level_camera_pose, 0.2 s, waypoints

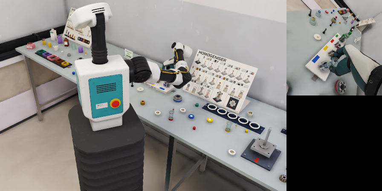R 188 910 1652, 0 100 0, -86 -1 50, 20, tips 14 28 124, 23 62 125, 6 63 125, -10 43 56, -22 42 51. Base. Camera 1017, 1 55 84, 100 -2 0
R547727663500600500414499550020t500500500i500500500m500500500r500500500l500500500 B500500500

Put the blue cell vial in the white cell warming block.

R547727663500600500414500551005t501511498i499495499m500494498
